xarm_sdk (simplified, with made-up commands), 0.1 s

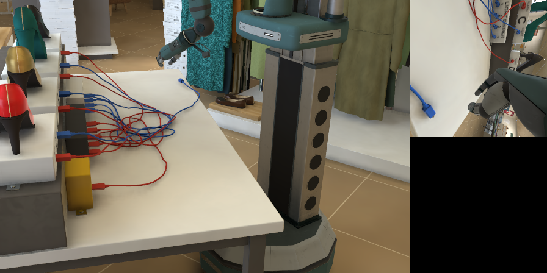R 267 -353 86, -19 -70 -69, 98 -15 -12, 11, tips 15 29 124, 15 65 126, 6 44 74. Base. Camera 1215 1303 628, -52 -75 -41, -83 56 2
arm.set_servo_cartesian([267.3, -352.8, 85.9, -169.8, 45.9, 88.8])
arm.set_gripper_position(96)
arm.move_thumb(15.3, 28.6, 123.9)
arm.move_index(15.4, 65.0, 125.5)
arm.move_middle(6.2, 43.9, 73.9)
base.move(0.0, 0.0, 0.0)

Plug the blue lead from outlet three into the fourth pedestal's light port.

arm.set_servo_cartesian([234.2, -345.9, 65.5, -175.7, 44.6, 77.6])
arm.set_gripper_position(94)
arm.move_thumb(15.9, 28.5, 123.9)
arm.move_index(15.0, 65.2, 125.3)
arm.move_middle(6.3, 44.2, 73.2)
